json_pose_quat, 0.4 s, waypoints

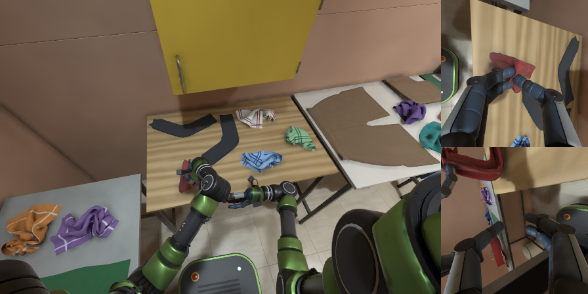R 367 -87 843, 5 88 -47, -2 -47 -88, 34, tips 0 -26 145, 12 25 147, -12 25 146. L 482 60 925, 36 42 -84, 92 -3 38, 0, tips 0 6 141, 12 -7 144, -12 -6 144. Base. Head -9 54. Camera 104 -12 1622, 57 -9 -81, -15 -99 0
{"right": {"position": [0.367, -0.087, 0.843], "rotation": [0.515, -0.857, 0.021, -0.014], "gripper": 0.034, "thumb": [0.000, -0.026, 0.145], "index": [0.012, 0.025, 0.147], "middle": [-0.012, 0.025, 0.146]}, "left": {"position": [0.482, 0.060, 0.925], "rotation": [0.013, -0.657, -0.697, -0.286], "gripper": 0.000, "thumb": [0.000, 0.006, 0.141], "index": [0.012, -0.007, 0.144], "middle": [-0.012, -0.006, 0.144]}, "base": [0.000, 0.000, 0.000], "head": [-0.152, 0.951]}

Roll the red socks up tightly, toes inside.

{"right": {"position": [0.368, -0.087, 0.843], "middle": [-0.012, 0.026, 0.146]}, "left": {"position": [0.452, 0.057, 0.892], "rotation": [0.025, -0.631, -0.750, -0.199], "thumb": [0.000, -0.017, 0.126], "index": [0.012, 0.013, 0.134], "middle": [-0.012, 0.013, 0.134]}, "head": [-0.152, 0.949]}
